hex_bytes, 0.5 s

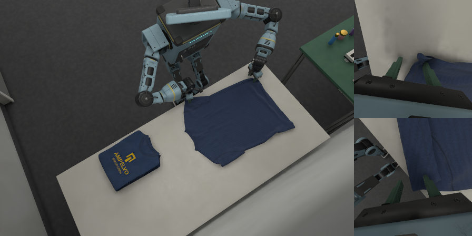R 1 1604 768, 2 100 1, 14 1 -99, 54. L 469 1608 924, -1 100 0, 42 1 -91, 54. Base. Camera 1623, -5 93 36, 100 5 0

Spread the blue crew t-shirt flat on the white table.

7FF80283D80080080082D80180481C800800800816800800800
